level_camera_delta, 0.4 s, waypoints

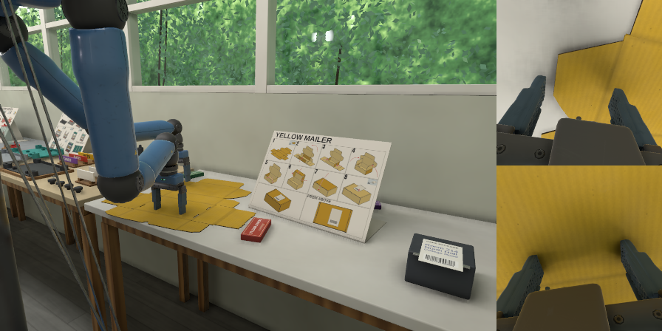R -267 390 1019, 0 100 0, 92 0 -39, 93. L -300 374 1338, 8 100 -3, 91 -9 -39, 76. Base. Camera 405, 0 23 97, 100 -1 0

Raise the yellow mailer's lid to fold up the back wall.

R501508501500500500501 L500502503500500500500 B500500500
